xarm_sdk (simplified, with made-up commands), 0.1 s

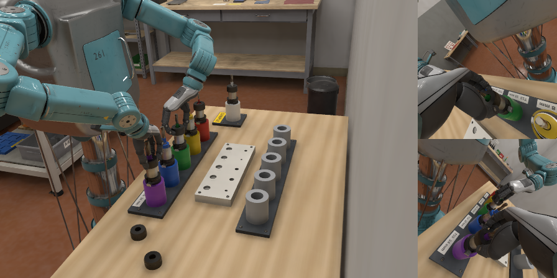R 323 -195 152, 0 -1 -100, 5 100 -1, 33, tips 14 22 124, 24 71 125, 5 70 125. L 324 5 153, 0 0 -100, 57 82 0, 33, tips 15 -23 124, 23 -71 125, 6 -71 125. Base. Camera 805 -1008 702, -31 83 -47, 95 32 -6
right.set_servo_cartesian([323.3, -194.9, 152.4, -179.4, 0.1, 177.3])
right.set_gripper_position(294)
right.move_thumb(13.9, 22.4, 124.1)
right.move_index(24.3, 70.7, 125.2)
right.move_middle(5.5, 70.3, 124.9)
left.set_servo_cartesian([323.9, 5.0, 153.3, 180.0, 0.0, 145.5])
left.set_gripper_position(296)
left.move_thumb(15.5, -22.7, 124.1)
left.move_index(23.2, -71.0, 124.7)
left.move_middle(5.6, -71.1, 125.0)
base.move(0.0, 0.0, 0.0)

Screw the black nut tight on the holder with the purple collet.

right.set_servo_cartesian([322.9, -194.2, 152.4, -179.8, 0.0, 159.6])
right.set_gripper_position(163)
right.move_thumb(16.8, 53.1, 114.2)
right.move_index(21.6, 55.2, 121.1)
right.move_middle(5.3, 56.9, 120.5)
left.set_servo_cartesian([323.1, 4.2, 153.3, 180.0, 0.0, 127.8])
left.set_gripper_position(164)
left.move_thumb(17.0, -52.6, 114.1)
left.move_index(21.7, -56.9, 120.9)
left.move_middle(5.2, -56.2, 119.0)
base.move(0.1, 0.0, 0.0)
